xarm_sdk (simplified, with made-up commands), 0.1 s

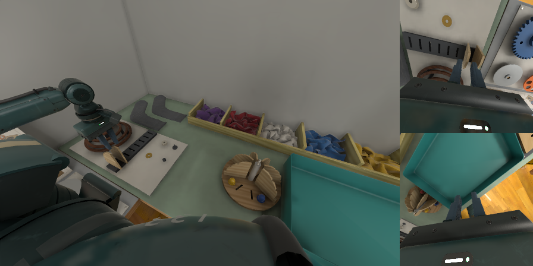R 360 -357 1101, -1 1 -100, -51 -86 0, 24. L 266 486 953, 0 0 -100, -100 1 0, 20. Base. Head 26 43. Camera 104 36 1325, 66 32 -68, 44 -90 0
right.set_servo_cartesian([360.0, -357.3, 1101.1, -180.0, 0.6, -30.4])
right.set_gripper_position(187)
left.set_servo_cartesian([265.8, 486.0, 952.7, 180.0, 0.1, -90.4])
left.set_gripper_position(158)
base.move(0.0, 0.0, 0.0)
head.move(25.9, 42.9)

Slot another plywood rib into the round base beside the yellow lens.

right.set_servo_cartesian([360.1, -357.4, 1101.0, -180.0, 0.6, -30.3])
left.set_servo_cartesian([265.7, 486.0, 935.7, 180.0, 0.1, -90.3])
head.move(25.8, 42.8)
